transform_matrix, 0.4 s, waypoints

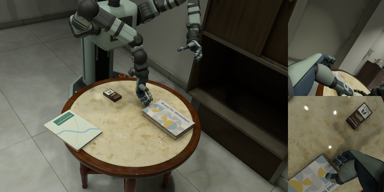R 563 -159 597, 84 6 -54, -54 -3 -84, 35, tips 13 16 104, 18 63 105, 3 63 106, -11 64 102. L 535 90 757, 10 -99 -13, -99 -9 -7, 81, tips 13 10 103, 18 -89 104, 3 -89 105, -11 -90 102. Camera 1216 -830 1340, -57 56 -61, 64 76 10
right matrix: 0.066 -0.537 0.841 0.563 -0.998 -0.032 0.058 -0.159 -0.004 -0.843 -0.538 0.597; gripper: 0.035; thumb: 0.013 0.016 0.104; index: 0.018 0.063 0.105; middle: 0.003 0.063 0.106; ring: -0.011 0.064 0.102
left matrix: -0.054 -0.993 0.101 0.535 -0.136 -0.093 -0.986 0.090 0.989 -0.067 -0.130 0.757; gripper: 0.081; thumb: 0.013 0.010 0.103; index: 0.018 -0.089 0.104; middle: 0.003 -0.089 0.105; ring: -0.011 -0.090 0.102

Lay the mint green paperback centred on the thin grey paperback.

right matrix: 0.237 -0.403 0.884 0.506 -0.971 -0.075 0.226 -0.296 -0.025 -0.912 -0.409 0.615; gripper: 0.034; thumb: 0.013 0.015 0.104; index: 0.018 0.064 0.106; ring: -0.011 0.063 0.102
left matrix: -0.056 -0.993 0.102 0.535 -0.137 -0.093 -0.986 0.089 0.989 -0.069 -0.131 0.757
